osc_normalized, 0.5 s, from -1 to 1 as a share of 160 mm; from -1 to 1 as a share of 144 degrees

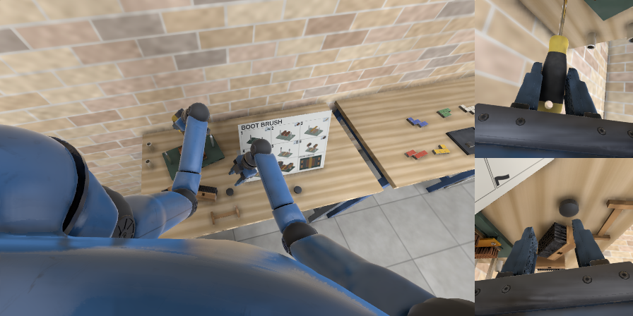R 434 132 97, -22 38 -90, -71 -69 -12, 48. L 571 441 209, 22 66 -71, -96 27 -5, 32. Base. Head 17 59. Camera 96 20 875, 49 15 -86, 29 -96 0

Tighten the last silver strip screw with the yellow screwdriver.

[0.000, 0.000, 0.000, 0.000, 0.000, 0.000, -0.03, 0.009, 0.010, -0.039, 0.015, -0.016, 0.027, 0.99, 0.000, 0.000, 0.000, 0.000, 0.000]
